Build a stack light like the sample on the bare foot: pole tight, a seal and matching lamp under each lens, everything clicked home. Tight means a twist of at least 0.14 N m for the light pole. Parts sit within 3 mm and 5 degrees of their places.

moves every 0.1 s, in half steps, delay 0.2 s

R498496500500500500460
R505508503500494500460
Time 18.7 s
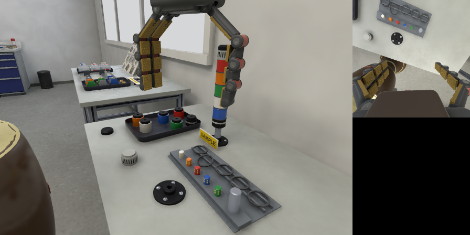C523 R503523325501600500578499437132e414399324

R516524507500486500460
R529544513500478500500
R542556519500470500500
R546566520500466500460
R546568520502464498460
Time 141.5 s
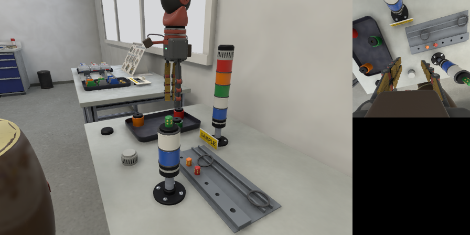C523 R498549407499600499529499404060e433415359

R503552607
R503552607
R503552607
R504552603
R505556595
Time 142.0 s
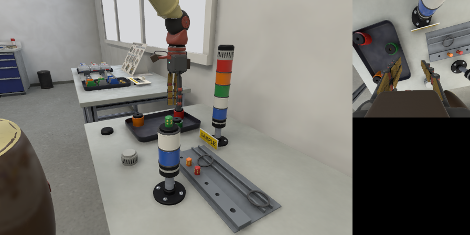C523 R499562435499600499529499404060e440429378

R503558571
R501558540
R500544512
R502520500
hold
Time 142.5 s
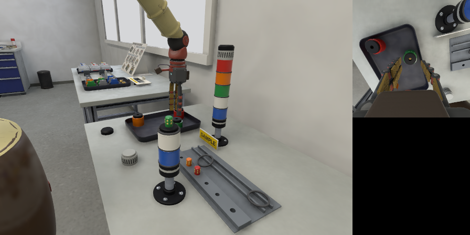C523 R500578456499600499529499404060e445447393

hold
hold
hold
hold
R501498496
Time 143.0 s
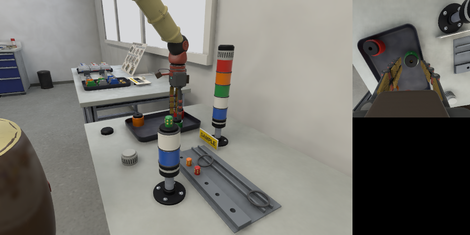C523 R500580456500600500529500404060e445447393

R501498494
hold
hold
hold
R500506500
R500516500
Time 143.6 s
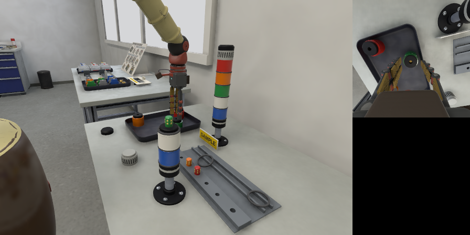C523 R500580455500600500529500404060e445447393

R500524500
R500520500
R500510498
hold
hold
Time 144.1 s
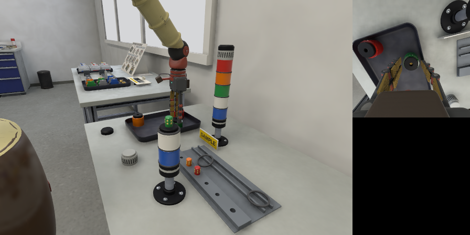C523 R501585456499600500529500404060e446450394

R500496498500500500460
R500498498500500500460
R500498498500500500460
hold
hold
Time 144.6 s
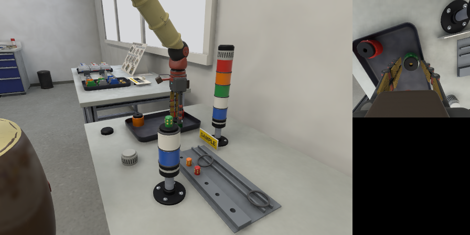C523 R501585456500600500529500404060e446450394

R500496498502500500460
R500496498500500500460
R500496498500500500460
R500496498500500500490
R500496498500500500490
